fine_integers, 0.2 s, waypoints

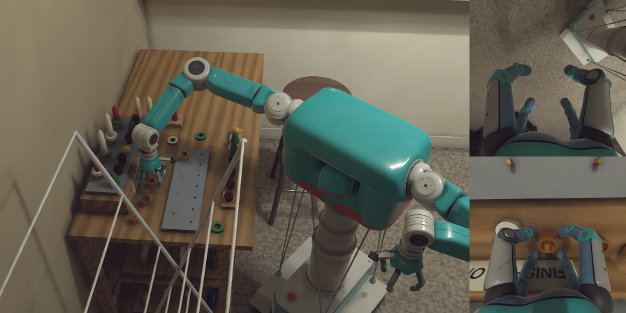R 420 -555 797, 1 0 -100, 99 -12 0, 49, tips 0 -31 123, 31 0 123, 0 31 123, -32 0 123. L 306 337 964, -1 1 -100, 0 -100 -1, 70, tips 0 42 123, 41 0 123, 0 -41 123, -42 0 123. Base. Camera 1119 493 2100, -53 -49 -70, -67 74 0
42036,-55547,79690,23525,20806,94,4927,0,-3136,12337,3143,0,12281,0,3130,12324,-3173,0,12312,30607,33714,96393,-31353,-23,85,6979,0,4170,12337,4149,0,12307,0,-4149,12307,-4150,0,12308,0,0,0

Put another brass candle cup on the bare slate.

42027,-55486,78562,23541,20758,112,4945,0,-3133,12340,3034,0,12232,0,3158,12331,-3227,0,12224,30544,33741,96396,-31413,-3,17,7028,0,4213,12356,4157,0,12351,0,-4158,12351,-4158,0,12351,3,7,-13
